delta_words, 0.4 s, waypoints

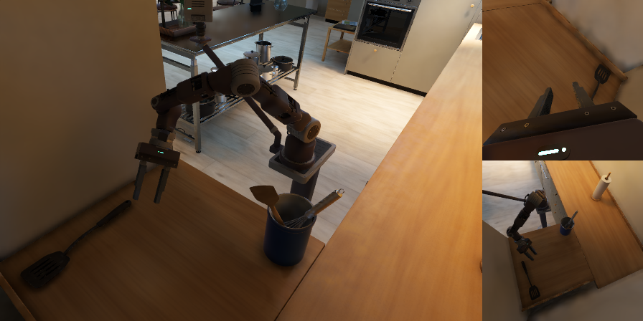R -233 616 595, -20 72 -66, -86 -46 -24, 48. Camera 730, 3 62 78, 100 -5 0

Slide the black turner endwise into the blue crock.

R left 73 down 24 away 1 tipnear 5 cw 22 tipright 13
